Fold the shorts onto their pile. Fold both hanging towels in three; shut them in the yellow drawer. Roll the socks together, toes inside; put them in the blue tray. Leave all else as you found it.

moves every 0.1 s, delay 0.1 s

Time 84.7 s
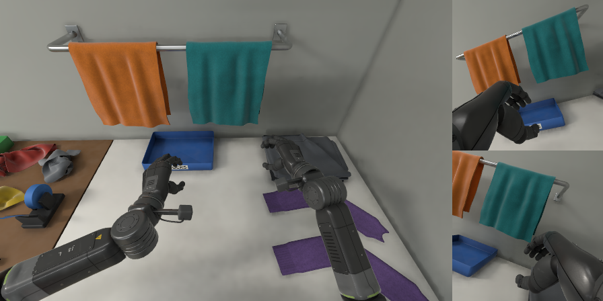C543 R536618368457570557501437578045t516517625i521576626m504576625r488576622l473579609e575633254 L470618350527570566521563425044t515483624i521424625m504424625r487424621l473422609e391607265 E498543

hold
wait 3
Lt500501500i500499500m500499500r500499500l500499500
R501499502499500502500t499495500i500506500m500506500r500506500l500504500 L500499503500500498500t500506500i500494500m500494500r500493500l500494500
R502499504499500505500t499494500m500507500r500507500l500507500 L500498507499500495500i500494500m500493500
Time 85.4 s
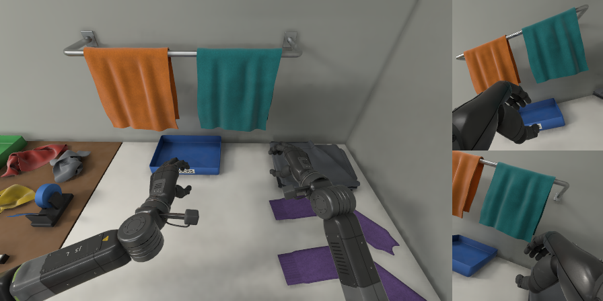C542 R539618367459570558503437578045t516517625i521576626m504576625r488576622l473579609e575633251 L473618351529570566519563425044t515483624i521424625m504424625r487424621l473422609e392607268 E500542

R503498509498501509500 L499497513498501491500t500505500i500495500m500495500l500495500
R505497513496501512500m500502500 L498496518498501488500
R505497516496501515500i500501500 L498495523497502484500
R506497517495502518500e503496513 L499495526497502482500
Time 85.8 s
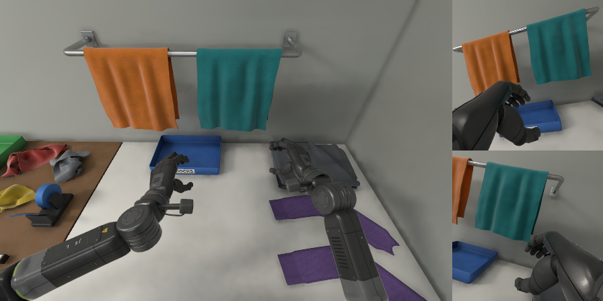C542 R540617370451567556511441580056t515511625i521582626m504583625r488583622l472585609e575633255 L473617356538567564526559423056t515489624i521417625m504417625r487417621l472415609e392606269 E500542

R506497518495502519500e508494514 L498495528497502481500
R506497518495501518500 L498495528497502481500
R507497519495501519500 L498494528497501481500e506500508
R506497518495502519500 L499495527496501481500
